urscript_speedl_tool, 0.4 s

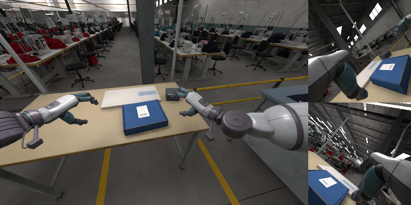R 132 358 422, -43 66 61, -40 -75 53, 80, tips 21 8 153, 30 108 155, 6 108 154. L -318 352 360, 22 82 52, -33 57 -75, 80, tips 21 -8 153, 30 -108 154, 6 -108 154. Base. Camera 581, 0 63 77, 100 0 0

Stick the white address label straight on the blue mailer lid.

speedl(in_tool([0.000, 0.000, 0.000, 0.00, 0.00, 0.00]), a=5) # right
rq_move(84) # right
set_thumb([0.000, 0.000, 0.000]) # right
set_index([0.000, 0.000, 0.000]) # right
set_middle([0.000, 0.000, 0.000]) # right
speedl(in_tool([-0.001, 0.001, -0.001, 0.00, 0.00, 0.00]), a=5) # left
rq_move(84) # left
set_thumb([0.000, 0.000, 0.000]) # left
set_index([0.000, 0.000, 0.000]) # left
set_middle([0.000, 0.000, 0.000]) # left
set_base([0.000, 0.000, 0.000])
